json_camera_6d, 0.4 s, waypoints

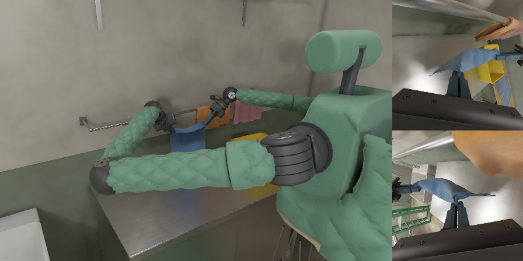R 54 -41 1634, -65 75 12, 38 18 91, 4. L -123 2 1527, 37 46 80, 89 -41 -18, 3. Base. Camera 948, 3 -92 -40
{"right": {"position": [0.054, -0.041, 1.634], "rotation": [-0.659, -0.636, 0.401, 0.378, 0.182, 0.908], "gripper": 0.004}, "left": {"position": [-0.123, 0.002, 1.527], "rotation": [-0.244, -0.786, 0.569, 0.895, -0.408, -0.180], "gripper": 0.003}, "base": [0.000, 0.000, 0.000]}

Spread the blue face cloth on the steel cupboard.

{"right": {"position": [0.048, -0.035, 1.649], "rotation": [-0.657, -0.637, 0.403, 0.380, 0.181, 0.907], "gripper": 0.000}, "left": {"position": [-0.131, 0.006, 1.542], "rotation": [-0.276, -0.728, 0.627, 0.872, -0.464, -0.154], "gripper": 0.000}, "base": [0.000, 0.000, 0.000]}
